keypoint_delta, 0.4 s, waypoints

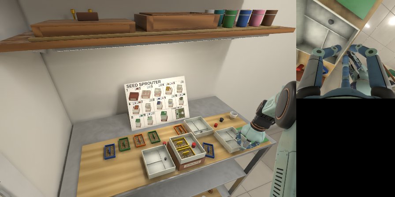R 500 606 451, -2 100 6, 29 7 -95, 26, tips 0 -21 146, 18 10 147, -18 11 147. Base. Head -16 34. Camera 662, 0 56 83, 100 0 0

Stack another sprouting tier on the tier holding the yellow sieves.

R501512499500501498496501506t500500500i500500500m500500500 B501501500
